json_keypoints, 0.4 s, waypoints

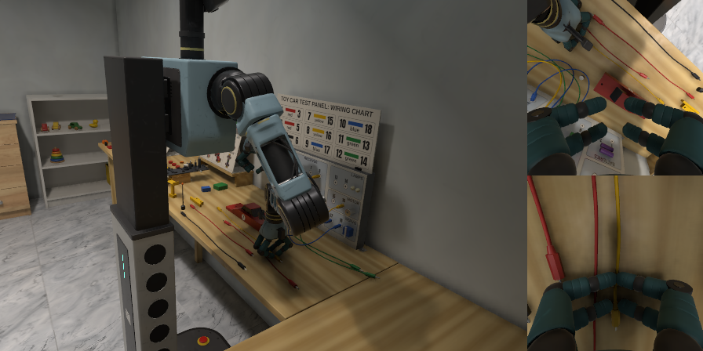R 259 -124 -7, 0 4 -100, 100 -9 0, 0, tips 19 -5 110, 19 8 110, -19 11 108, -19 -11 108. L 305 51 217, 0 0 -100, -57 82 0, 18, tips 19 17 109, 19 -17 109, -19 -17 109, -19 17 109. Base. Camera -366 -887 593, 57 76 -31, 81 -59 5
{"right": {"points": [258.7, -128.9, 112.9, 249.1, -123.2, -7.0, 269.0, -125.1, -7.0], "thumb": [18.6, -5.1, 110.4], "index": [18.6, 8.0, 110.3], "middle": [-18.6, 11.0, 108.5], "ring": [-18.6, -10.8, 108.5]}, "left": {"points": [305.6, 50.8, 337.5, 294.4, 66.4, 217.5, 316.2, 35.1, 217.4], "thumb": [18.6, 17.3, 109.1], "index": [18.6, -17.1, 108.8], "middle": [-18.6, -17.1, 108.9], "ring": [-18.6, 17.0, 109.0]}, "base": [0.0, 0.0, 0.000]}

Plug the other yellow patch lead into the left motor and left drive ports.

{"right": {"points": [259.1, -128.9, 110.3, 249.2, -123.7, -9.6, 269.2, -125.5, -9.7], "thumb": [18.6, -0.1, 105.8], "index": [18.6, 0.1, 104.7], "middle": [-18.6, 4.5, 104.7], "ring": [-18.6, -3.7, 105.0]}, "left": {"points": [306.2, 50.5, 337.4, 295.0, 66.1, 217.5, 316.7, 35.0, 217.4], "thumb": [18.6, 17.1, 108.7], "index": [18.6, -17.7, 109.1], "middle": [-18.6, -17.6, 109.0], "ring": [-18.6, 17.0, 109.1]}}
